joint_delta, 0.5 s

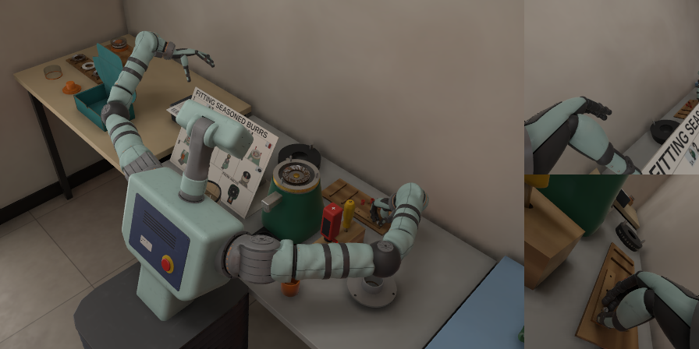R joints 87 66 -67 69 143 -75 -40, 648 -259 28, 0 -1 -100, 27 96 -1, 11, tips 13 27 105, 20 51 106, 5 50 106. L joints 42 91 15 66 159 -99 15, 538 484 313, 14 -60 -79, -89 27 -36, 81, tips 13 10 103, 18 -89 104, 3 -89 105. Torso joints 105. Base. Camera -411 -784 1193, 53 53 -66, 71 -70 1

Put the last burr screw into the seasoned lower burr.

R499500500500500501500489t500510498i500494499m500495499 L501500499500500500500500 B500500500
